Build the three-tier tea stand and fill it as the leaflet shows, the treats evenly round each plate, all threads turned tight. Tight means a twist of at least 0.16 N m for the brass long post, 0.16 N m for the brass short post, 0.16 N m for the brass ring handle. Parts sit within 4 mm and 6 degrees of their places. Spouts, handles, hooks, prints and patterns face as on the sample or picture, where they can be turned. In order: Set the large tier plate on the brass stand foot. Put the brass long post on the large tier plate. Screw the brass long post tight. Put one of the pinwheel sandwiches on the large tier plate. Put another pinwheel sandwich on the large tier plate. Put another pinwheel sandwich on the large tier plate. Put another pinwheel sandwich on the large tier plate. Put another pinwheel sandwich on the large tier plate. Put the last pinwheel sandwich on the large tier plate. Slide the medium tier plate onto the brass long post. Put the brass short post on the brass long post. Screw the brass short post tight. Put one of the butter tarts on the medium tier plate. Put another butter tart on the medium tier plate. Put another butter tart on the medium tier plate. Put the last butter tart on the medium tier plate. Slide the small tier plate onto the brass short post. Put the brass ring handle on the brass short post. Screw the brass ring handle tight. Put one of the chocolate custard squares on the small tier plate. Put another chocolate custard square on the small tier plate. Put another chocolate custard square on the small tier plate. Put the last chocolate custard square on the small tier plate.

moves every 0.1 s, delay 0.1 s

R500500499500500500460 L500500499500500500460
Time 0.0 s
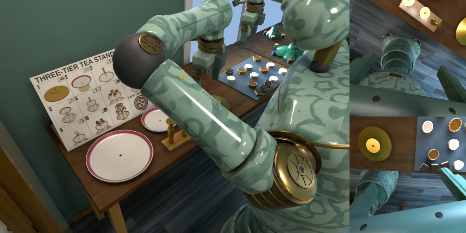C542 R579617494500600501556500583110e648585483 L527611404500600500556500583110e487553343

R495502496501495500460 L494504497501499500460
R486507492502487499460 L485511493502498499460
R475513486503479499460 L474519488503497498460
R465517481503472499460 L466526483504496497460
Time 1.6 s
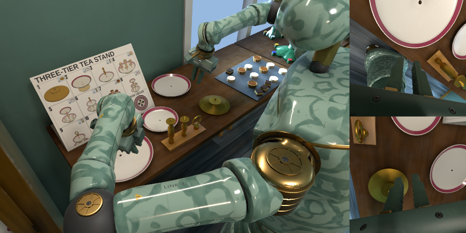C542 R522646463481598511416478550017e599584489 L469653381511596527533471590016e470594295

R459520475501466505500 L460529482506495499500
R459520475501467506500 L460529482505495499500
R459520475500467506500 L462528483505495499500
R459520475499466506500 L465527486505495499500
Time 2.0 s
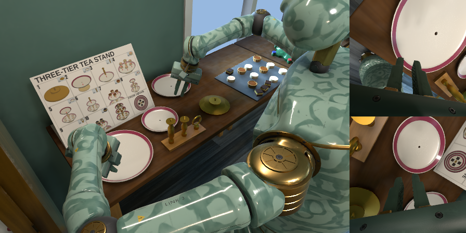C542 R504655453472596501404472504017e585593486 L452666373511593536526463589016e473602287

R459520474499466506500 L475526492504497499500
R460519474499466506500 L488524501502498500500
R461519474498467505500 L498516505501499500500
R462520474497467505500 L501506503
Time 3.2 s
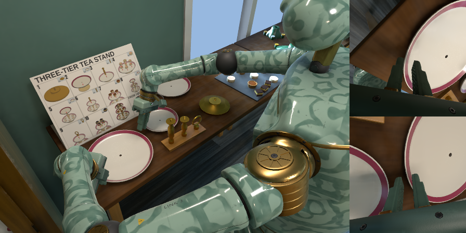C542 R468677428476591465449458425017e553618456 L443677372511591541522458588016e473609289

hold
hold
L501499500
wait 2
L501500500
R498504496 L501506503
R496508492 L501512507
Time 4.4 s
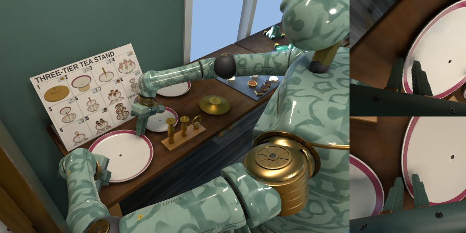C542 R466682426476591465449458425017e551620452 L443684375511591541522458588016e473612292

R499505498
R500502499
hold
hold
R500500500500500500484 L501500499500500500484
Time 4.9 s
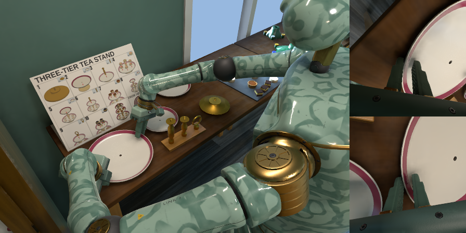C542 R466684425476591465449458425017e550622450 L443684375511591541522458588016e473613293

hold
hold
hold
L500499501
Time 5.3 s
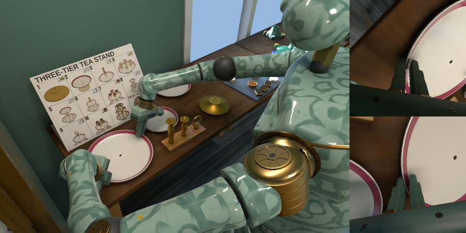C542 R466685425476590464448457426008e550622450 L443684375511590541522457588008e473613292

hold
hold
R502488500e500490505 L501488502
R503475502e502484512 L502475504
R506465509e505482519 L505464511
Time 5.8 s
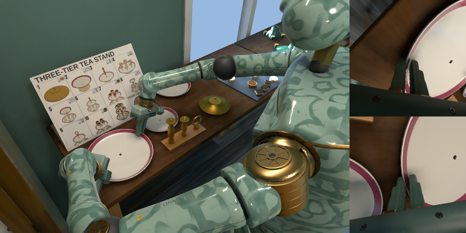C542 R466681426476590464448457426008e551621451 L443681375511590542522457587008e473612292

R510462516 L510461519
R513458522 L512456525
R514455525 L514453527
R515453525 L515452528
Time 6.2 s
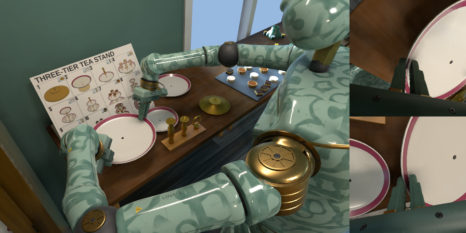C542 R470665433476590464448457426008e555613461 L448665383511591541522458588008e471605294

R517454526 L516453529
R522459527e519476524 L521457530
R528466529 L527463532
R536477530 L535474534
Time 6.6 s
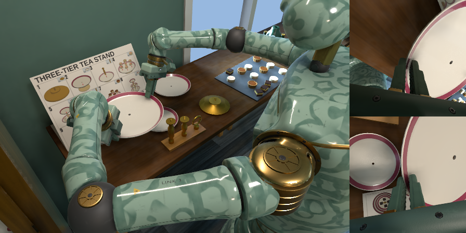C542 R478647445476590464448457426008e563604471 L456647395510591541522458588008e469597300

R541487531 L541485534e497486527
R544494530 L545492533
R546497529 L546495532500500500500
R547499528 L547497531
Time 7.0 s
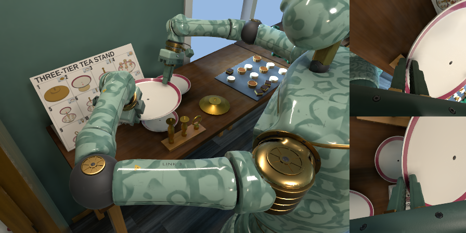C542 R496642459476590464448457426008e579601483 L473642408510591541522458588008e468592311

R546500528e545497516 L547497531
R546499529 L547497532
R546499528 L547498532
R547502526 L548501530
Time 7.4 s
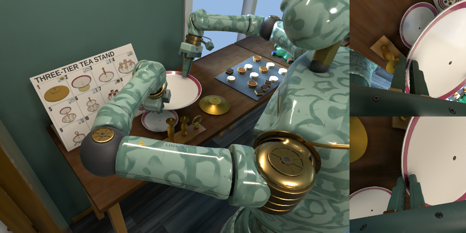C542 R516642471476590464448457427008e599601490 L493642421509590542523457588008e469590325

R548506523 L550504527
R548512518 L550510521
R548518512 L550515516
R547523507 L549521511
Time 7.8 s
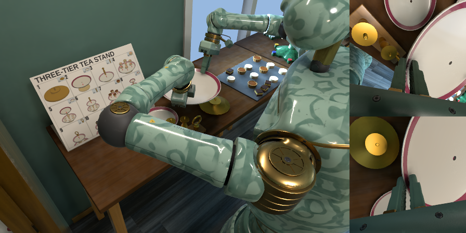C542 R536646481476590464448457426008e619601491 L513646431509591541523458588008e474588342

R544525503 L546523508
R536521501 L537519505
R525514499 L527512504
R512507498 L514506502
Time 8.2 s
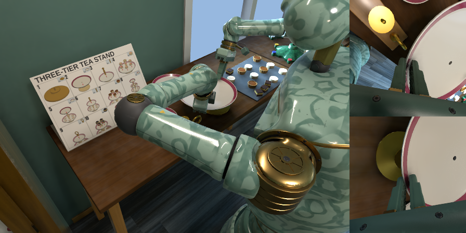C542 R553656484476590464447457427008e636601488 L530656433509591541523458588008e480592354

R504503497 L506501501
hold
hold
R504504504 L506502509
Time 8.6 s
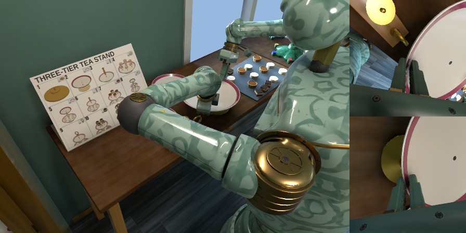C542 R556657484476590464447457427008e639601487 L532657433510591541523458588008e481593356

R509508512 L511507516
R514513519 L515511523
R516515523 L518513527
R516518522 L518516527
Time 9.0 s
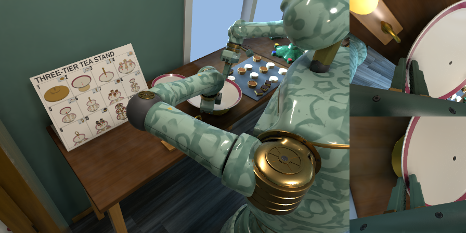C542 R560661491476590464448457426008e641601486 L537661440510591541523458588008e485596361

R514519519 L515517523
R509519510 L510517515
R504517503 L505515507
R500512499 L502509503
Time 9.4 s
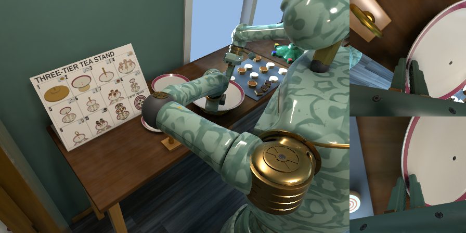C542 R565669498476590465447457427008e642602486 L542669447510591541523458588008e492603369

R499507498 L502505502
R500505497 L501503501
R500505497 L501503501
hold
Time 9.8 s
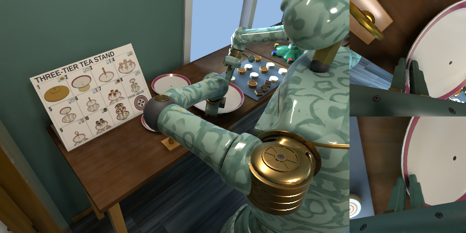C542 R565672498476590465447457427008e641603486 L542672447510591541523458588008e493605369

hold
L501499502
hold
R499501498
R499503498 L501501502
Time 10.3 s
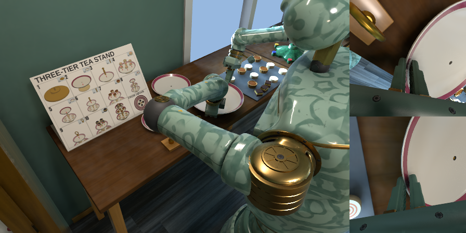C542 R565673498476590465447457426008e641603486 L542673447510591541523458588008e493606369

R500506497 L501504502
R500505497 L501504502
R499503498 L501501502
hold
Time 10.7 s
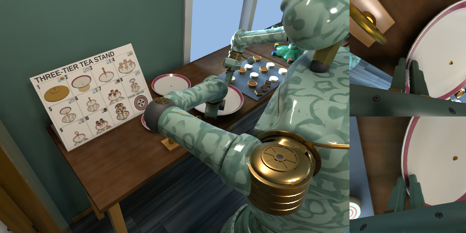C542 R565675498476590465447457426008e641604486 L542675447510591541523458588008e494607369

R500501497
hold
hold
R500500497501497500510 L501498502500499499510
hold
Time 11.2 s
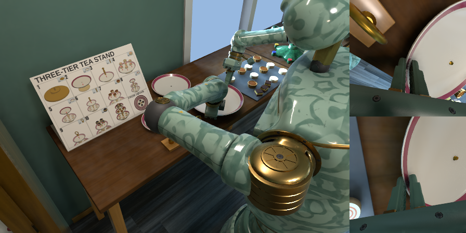C542 R565675498476590465447457427008e641604486 L542675447510591541523458588008e494607369

R500500498
hold
R500498501 L500498498
R502489503 L498489493
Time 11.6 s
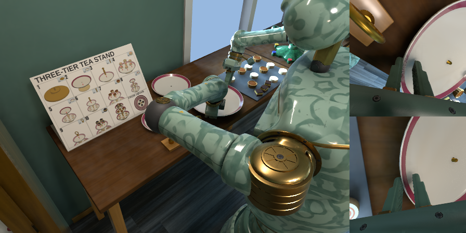C542 R565675498477591465449458425018e640604486 L543675448510591541522458588018e494607370

R502478503501499500500 L495481486
R493473491502496499500 L490482475
R483475477504494498500e493494503 L483488464
R475479467505492498500 L478494457
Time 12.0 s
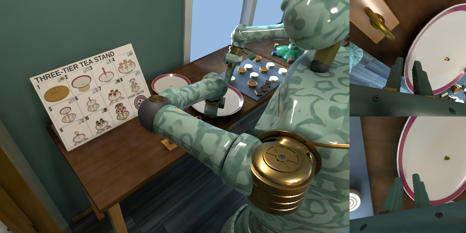C542 R565668497478591465451459423018e641602486 L540669442510591541522457588018e489603365

R472482463505491497534 L476498453
R471487461504491497500 L475500453
R470489460505491498500 L474501453
R470490460505490498500 L471501455e481494451
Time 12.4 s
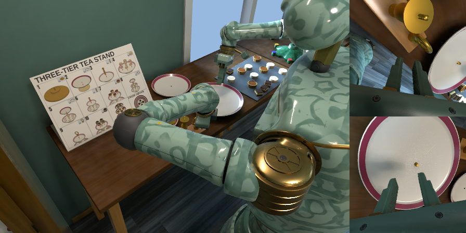C542 R553660482486594470460467415051e632603489 L530667423510590542522457588018e477600348

R470491460505490498500 L468500457
R469491460505491499500e456499502 L463500462
R469491460505491499500 L459501465
R470490460505491499500 L456501469
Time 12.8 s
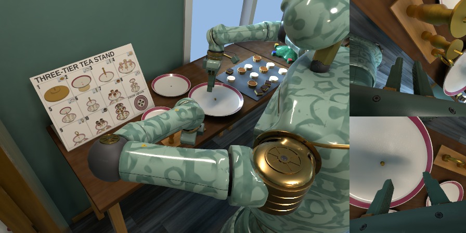C542 R539656465493597476471475407052e615604491 L515667405510590542522457588018e469598325

R470491460505491499500 L455500471
R469491460505491499500 L455500472499500500500
R469491460506491499500 L457500474
R470491460506491500500 L466500479
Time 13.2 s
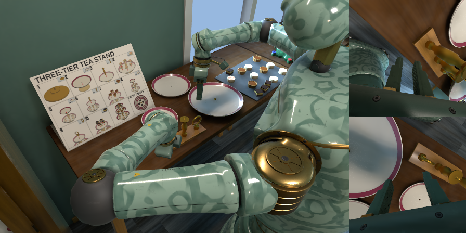C542 R526653448498599484484483403052e593602488 L496668393510591541522457588018e469597304

R470490460505491500500 L477500485
R469490461505491500500 L489500493
R469491461505491501500
R470491462505491501500 L500500500
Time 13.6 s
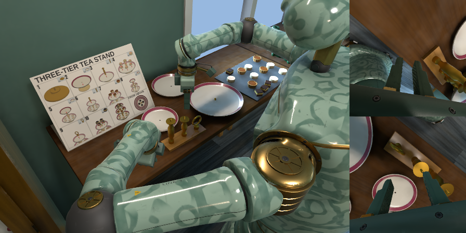C542 R512649431501600492497492400052e570598478 L485668387510591541522458588018e470596295

R472492465505492501500
R480499474504494501500
R489506485502496501500
R495506495 L501499500
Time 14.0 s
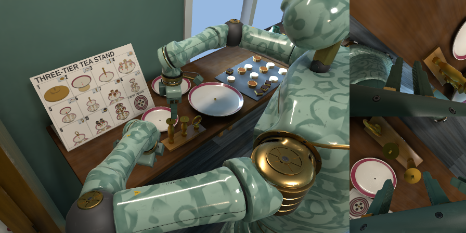C542 R500646416501600500509500400052e555595464 L484668387510591541522458588018e470596295

R499502499
hold
hold
R501512500
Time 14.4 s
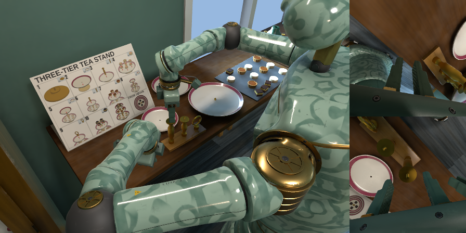C542 R499648415500600500511500401052e554596463 L485668387510591541522458588018e470596295

R501524500
R500527500
R500524499
R501515499
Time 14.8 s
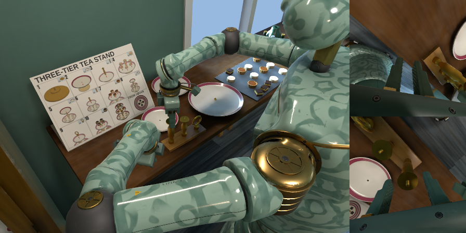C542 R499656415500600500511500401052e554602462 L485668387510591541522458588018e470596295

R501505500
hold
hold
R500500500500500500460
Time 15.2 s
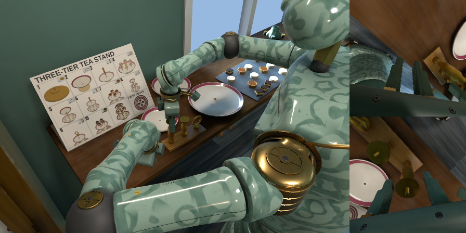C542 R499660415500600500510500401052e554605462 L485668387510591541522458588018e470596295

R500500500500500500460
R501500499500500500460
R501499499500500500490
R501499500500500500490
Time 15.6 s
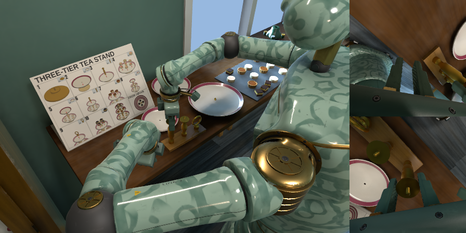C542 R499660415500600500510500401035e554605462 L485668387510591541522458588018e470596295

R500499500500500500490
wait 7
R501499499
hold
hold
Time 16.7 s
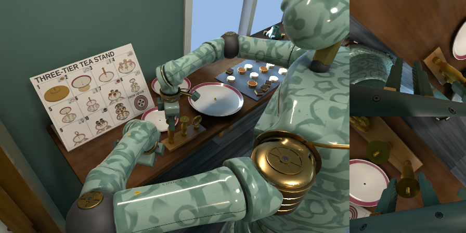C542 R499660415500600500510500401035e554605462 L485668387510591541522458588018e470596295

hold
R501487503500499500500
R502476508500498500500
R503473522500496500500
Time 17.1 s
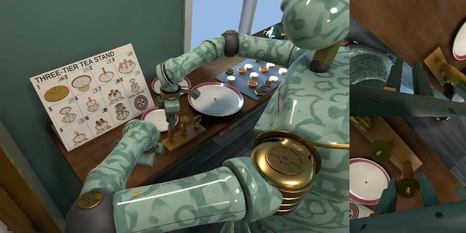C542 R499657416500600500511500401035e554603463 L484668387510591541522458588018e470596295

R505475537500493500500
R509479546500491500500
R515483549500490500500
R524489548500489500500
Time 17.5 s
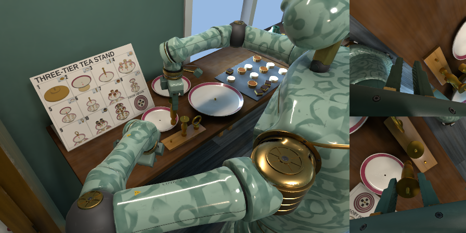C542 R502647432500600500522500403035e561598471 L485668387510591541522458588018e470596295

R532494545500489499500
R536498544500490499500
R536499544500490500500
R537500543500490500500
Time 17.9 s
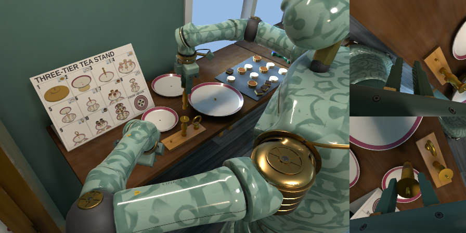C542 R516645452499600500537500407035e578599482 L485668387510591541522458588018e470596295

R538500542501490499500
R541499538501490499500
R545500533500490499500
R548500525500490500500
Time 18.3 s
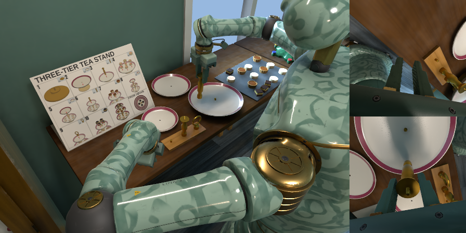C542 R533645469499600500551500414035e599600490 L485668387510591541522458588018e470596295

R549501518500490500500
R537505511500493499500
R522509505500496499500
R509507502
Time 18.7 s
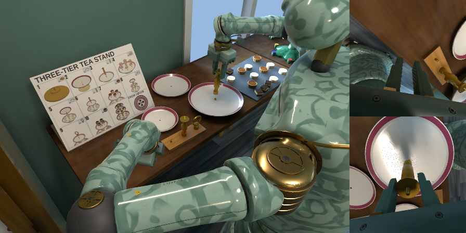C542 R550646476499600500561501421035e620601491 L485667387510591541522458588018e470596295

R503502500
hold
hold
R498500498
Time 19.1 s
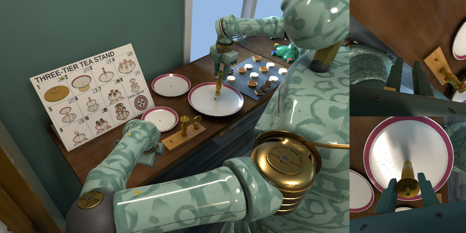C542 R552648476500600500562500421035e623602491 L485668387510591541522458588018e470596295

R495501496
R494504495
R496506496
R498506497
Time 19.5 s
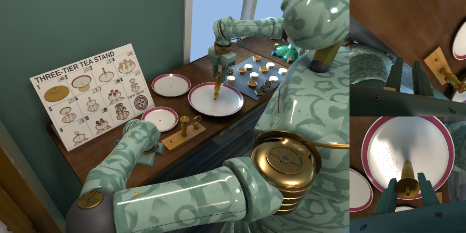C542 R550649474500600500562500421035e620602491 L485668387510591541522458588018e470596295

R500505499
R501506499
R501506500
R500504500
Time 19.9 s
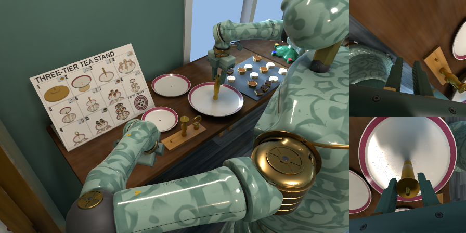C542 R549652474500600500562501421035e620604491 L485668387510591541522458588018e470596295

hold
hold
hold
R501501499500524500500
R501501499500548500500
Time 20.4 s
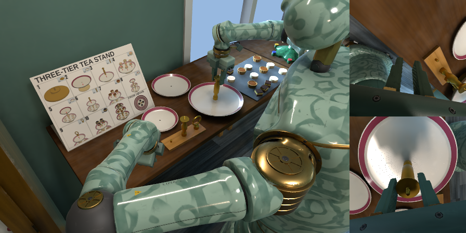C542 R549653474500600500562500421035e620604490 L485668387510591541522458588018e470596295

R501501499500557500500
R501501499501558500500
R501501500501559500500
R501500500501559500500e500489501
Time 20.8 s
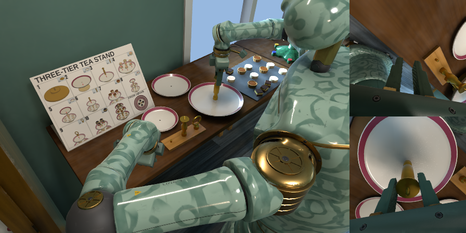C542 R549653474500600500489500401035e620602491 L485668387510591541522458588018e470596295

R501500500501558499500
R501500500501558499500
R501500500501558499500
R501500501501558499500
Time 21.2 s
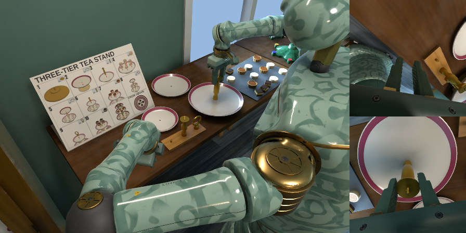C542 R549653474499600500417499444035e620598491 L485668387510591541522458588018e470596295

R501500501500558499500
R501500501500558499500
R501500500500558499500
R502500500500558499500
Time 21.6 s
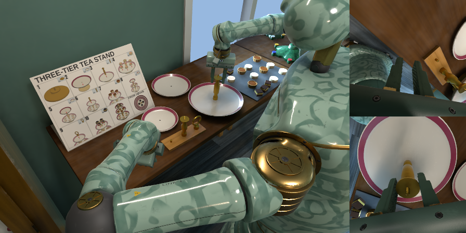C542 R549653474499600500404499527035e620596491 L485668387510591541522458588018e470596295

R502500500500557499500
R502500500500557499500
R502500500499558499500
R502500500499558499500e499492500
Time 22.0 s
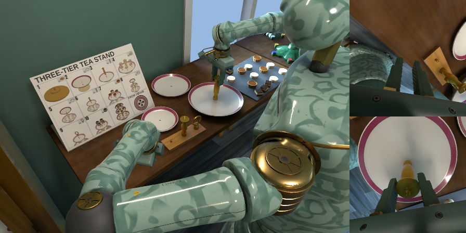C542 R549653474499600501458499591035e620594491 L484668387510591541522458588018e470596295

R502500500499558499500
R502500499499558499500
R502500499499558499500
R502500499500558500500
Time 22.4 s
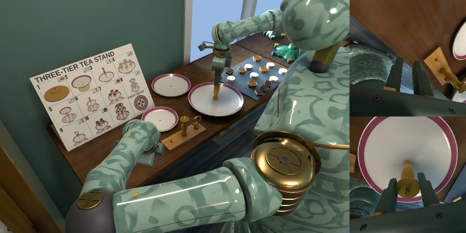C542 R549653474500600500542500591035e619591491 L485668387510591541522458588018e470596295

R502500499500558500500
R502500499500558500500e498491499
R502500499500558500500
R501500499500554500500
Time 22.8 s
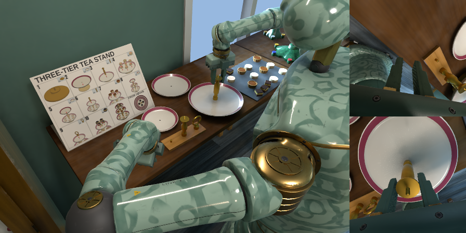C542 R549653474500600500597500526035e619588491 L485668387510591541522458588018e470596295

R501500499500534500500
R501500499500512500500
hold
hold
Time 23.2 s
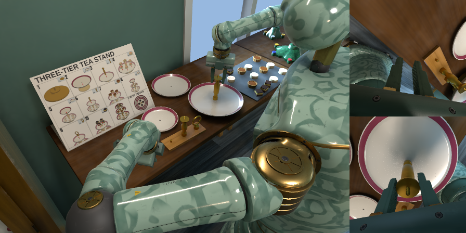C542 R549653474500600500597500475035e619586491 L485668387510591541522458588018e470596295

R501501499500499500510
R501501499500499500509
hold
hold
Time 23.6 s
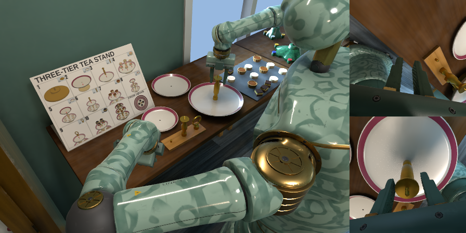C542 R549653474500600500597500475044e619586491 L485668387510591541522458588018e470596295

R500499499500496500540
R500499499500475500540
R500499500500452500540
R501500500500442500523
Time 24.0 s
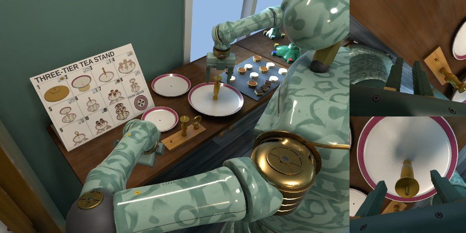C542 R549653474500600500600500500084e619587491 L485668387510591541522458588018e470596295

R501500500500441500500
R500499500500440500500
R500499500499440500500
R500500500499440500500
